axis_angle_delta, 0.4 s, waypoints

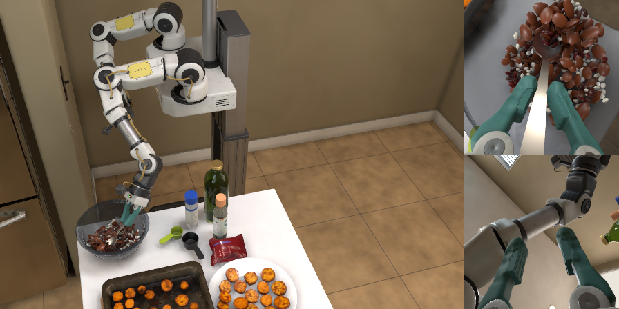R 311 211 217, 8 97 23, -45 24 -86, 30. L 350 532 93, 52 46 -72, 38 -88 -29, 10. Camera 370 1631 1346, -23 -70 -67, -96 28 3

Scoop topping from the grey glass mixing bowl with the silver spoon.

right position: -0.1 0.0 0.0; rotation: 0.32 0.91 0.27 0.2
left position: 1.9 -0.8 0.4; rotation: -0.43 -0.80 0.41 14.5; gripper: 0.0
